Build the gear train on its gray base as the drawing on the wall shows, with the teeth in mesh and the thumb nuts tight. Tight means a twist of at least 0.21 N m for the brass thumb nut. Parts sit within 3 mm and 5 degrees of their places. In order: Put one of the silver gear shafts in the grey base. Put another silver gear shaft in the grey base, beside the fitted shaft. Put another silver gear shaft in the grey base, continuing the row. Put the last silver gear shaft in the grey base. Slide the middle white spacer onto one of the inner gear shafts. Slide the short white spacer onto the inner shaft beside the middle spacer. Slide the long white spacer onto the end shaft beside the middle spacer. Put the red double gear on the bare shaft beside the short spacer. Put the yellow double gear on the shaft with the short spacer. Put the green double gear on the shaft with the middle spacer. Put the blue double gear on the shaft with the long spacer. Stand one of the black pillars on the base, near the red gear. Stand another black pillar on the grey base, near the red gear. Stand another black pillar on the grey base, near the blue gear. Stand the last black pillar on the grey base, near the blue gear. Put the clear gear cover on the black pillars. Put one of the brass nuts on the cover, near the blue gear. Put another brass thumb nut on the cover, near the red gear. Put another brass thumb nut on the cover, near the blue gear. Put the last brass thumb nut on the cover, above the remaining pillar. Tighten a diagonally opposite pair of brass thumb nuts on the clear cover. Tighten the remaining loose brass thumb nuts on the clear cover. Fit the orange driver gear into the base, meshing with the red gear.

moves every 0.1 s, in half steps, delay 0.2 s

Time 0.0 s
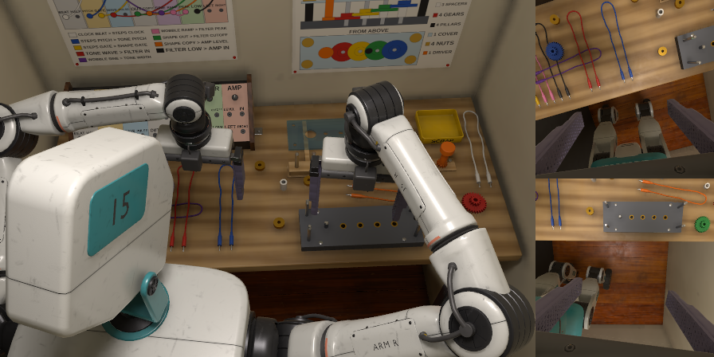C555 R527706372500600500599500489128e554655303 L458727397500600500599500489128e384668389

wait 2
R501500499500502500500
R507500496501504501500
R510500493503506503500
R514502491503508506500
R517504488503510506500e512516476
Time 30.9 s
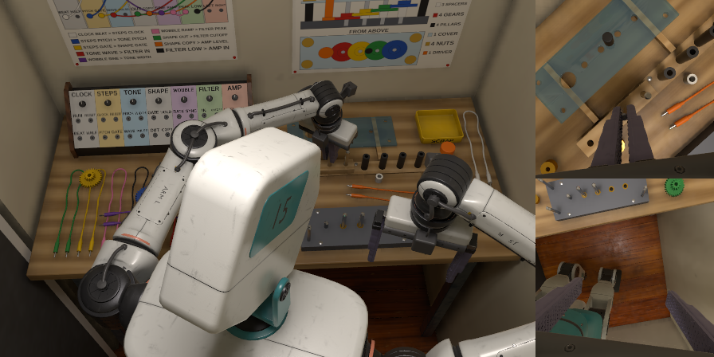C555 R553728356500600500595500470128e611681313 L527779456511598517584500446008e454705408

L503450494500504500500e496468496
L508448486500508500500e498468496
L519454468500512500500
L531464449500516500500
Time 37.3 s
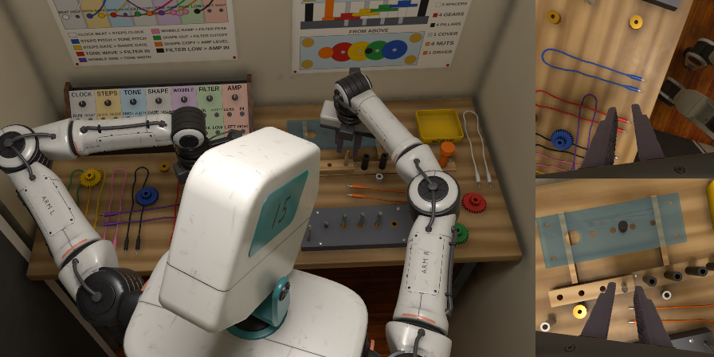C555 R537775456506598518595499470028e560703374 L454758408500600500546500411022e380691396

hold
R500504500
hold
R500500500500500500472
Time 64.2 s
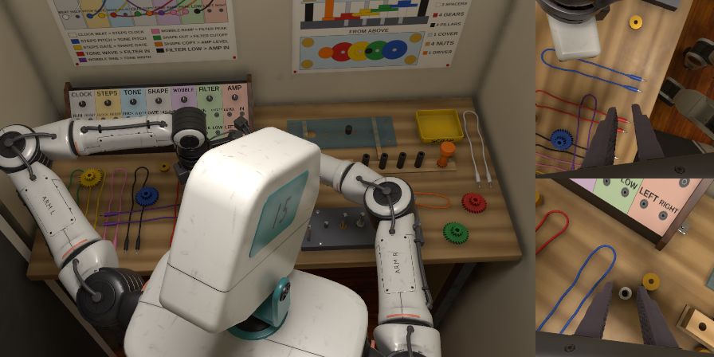C555 R475788449481591536589500546030e544710377 L454758408500600500546500411022e380691396

hold
hold
R503480500
R504456498500502500500
R513438495499504499500
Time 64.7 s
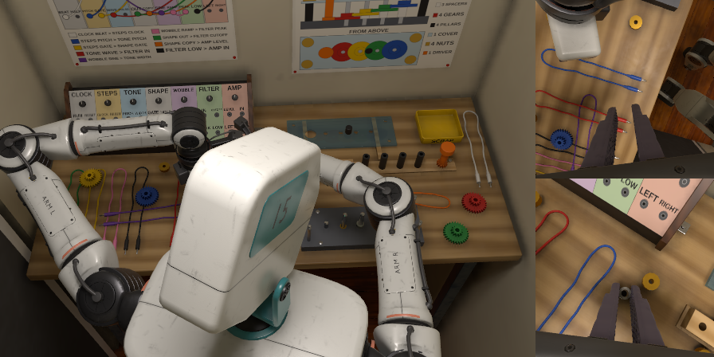C555 R475787449481591536589500546017e544709377 L454758408500600500546500411022e380691396

R524428489499504499500
R540430483500506500500
R554440477500506500500
R571452471499506501500
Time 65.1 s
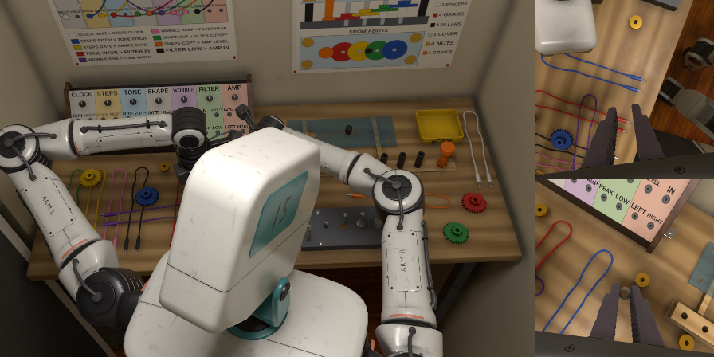C555 R480773448483591537590500544017e551700376 L454758408500600500546500411022e380691396

R585464465497506500500
R594478462499508499500
R598488460499508499500
R599496459499508499500
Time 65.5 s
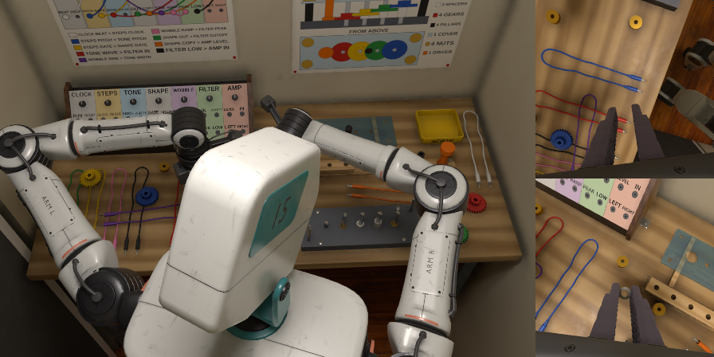C555 R496763441484591538592500539017e569693369 L454758408500600500546500411022e380691396

R599502459497508500500e580492449
R599506459497510500500e577494444
R599508459499510499500e573500440
R599510459499508499500e569504436
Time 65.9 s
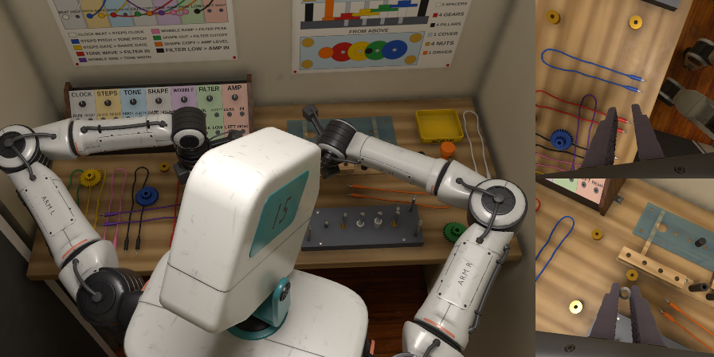C555 R518762431487591539594500533017e588691358 L454758408500600500546500411022e380691396

R599510459499508499500
R599508459499508499500
R596510459499508499500
R589508463499506499500
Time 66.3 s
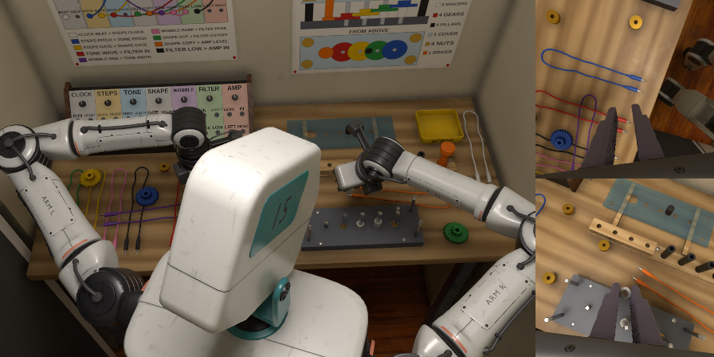C555 R540764422489591540596500526017e603693342 L454758408500600500546500411022e380691396

R580508468500504500500
R557506477499504501500
R533504485
R517502494
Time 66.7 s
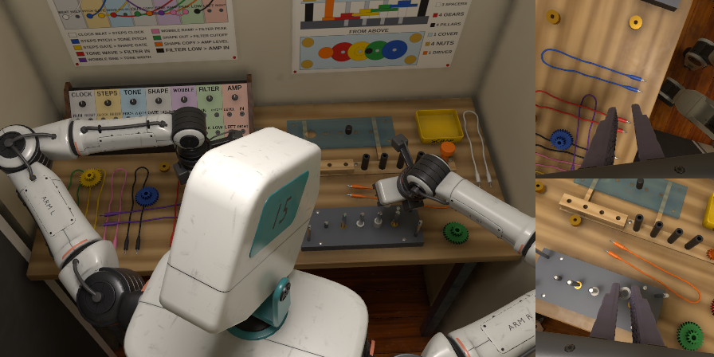C555 R559765414491591540597500522017e612697327 L454758408500600500546500411022e380691396

R504502498
Re497492503
hold
hold
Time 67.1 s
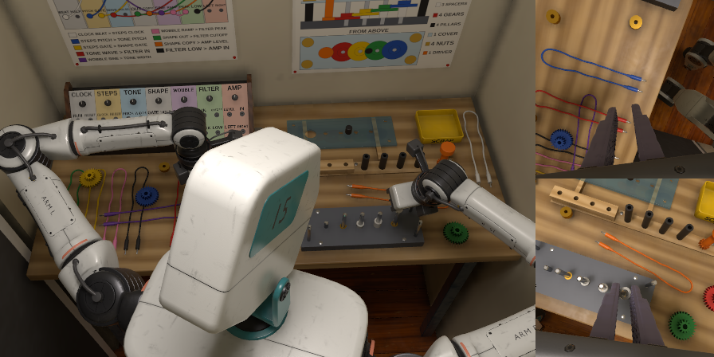C555 R562766412491591539598500522017e612697326 L454758408500600500546500411022e380691396

R500510500
R501520499
R499526499
R500530500
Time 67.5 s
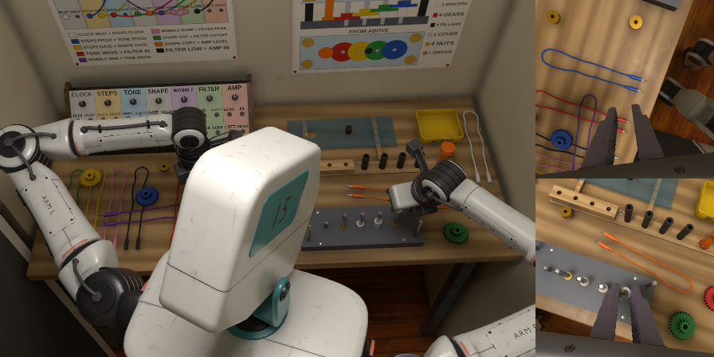C555 R562767413491592539598500522017e612697326 L454758408500600500546500411022e380691396

R500546500
R500558500
R500550500
R500532500
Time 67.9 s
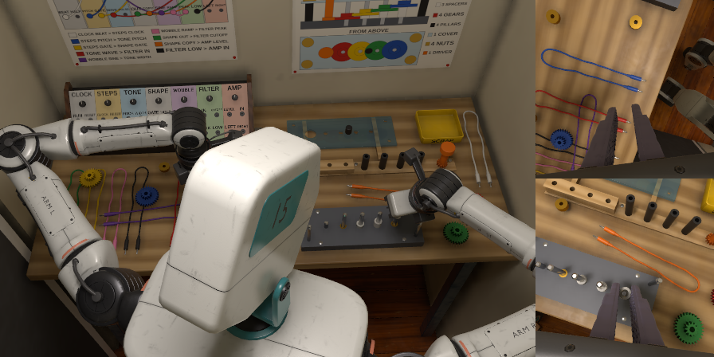C555 R562776412491592539598500522017e612701327 L454758408500600500546500411022e380691396

R500514500
hold
R499500499
hold
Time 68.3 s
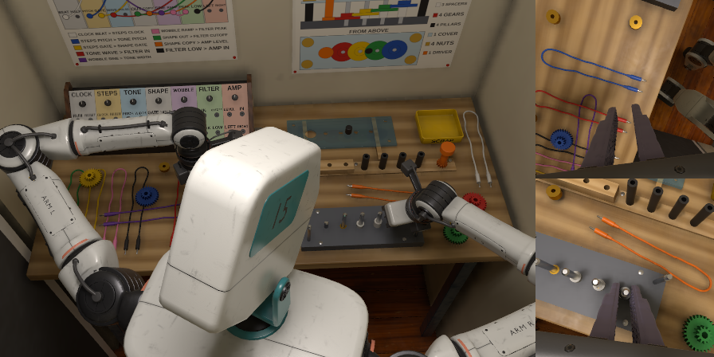C555 R562782412491591540598500522017e612703328 L454758408500600500546500411022e380691396

R500500500500500500511
hold
hold
hold
hold
